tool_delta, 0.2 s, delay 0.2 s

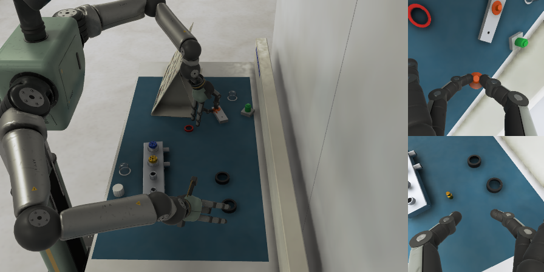R -39 1053 867, 26 71 66, 93 -1 -36, 46, tips 0 -32 144, 23 102 129, 0 31 146, -23 102 129. L 23 1054 1381, 37 91 17, 78 -40 49, 8, tips 0 14 145, 23 -92 138, 0 -12 146, -23 -95 136. Base. Camera 2095, -1 66 75, 100 1 0

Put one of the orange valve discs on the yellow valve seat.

R499499500500500500501t500500500i500500500m500501500r500500500 L479437474526489421492t500496498i500500500m500506497r500501501
